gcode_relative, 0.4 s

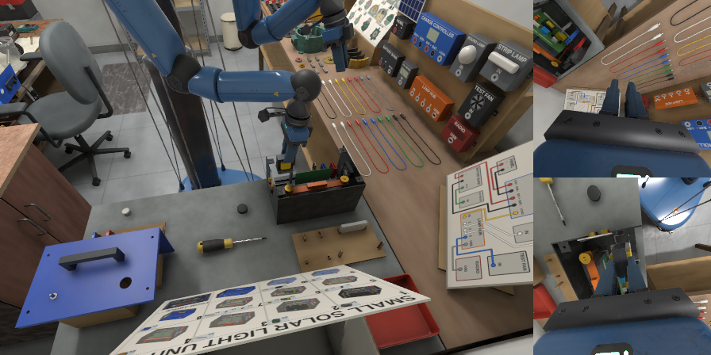R 496 -30 176, -8 -11 -99, -80 60 0, 22. L 455 281 317, 37 7 -93, -17 99 0, 16. Base. Camera 825 -475 726, -44 47 -76, 74 67 -1

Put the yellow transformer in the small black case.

T1 G91 G1 X-1.1 Y-1.5 Z-57.7 A-0.5 B0.2 C0.0 S0.0
